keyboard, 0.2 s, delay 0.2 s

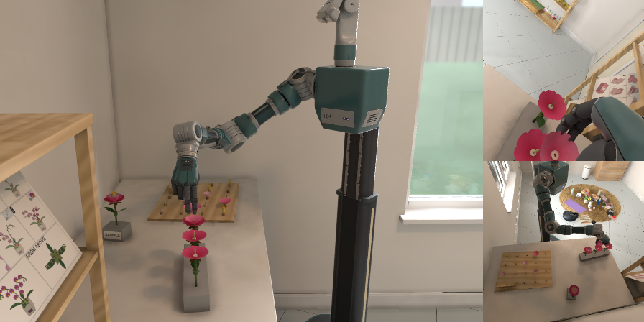R -146 486 1199, 0 100 0, 3 0 -100, 46, tips 15 16 124, 24 78 125, 7 77 125, -10 43 56, -22 42 51. Base. Camera 727, 0 28 96, 100 0 0

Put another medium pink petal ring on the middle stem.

> f9 x15
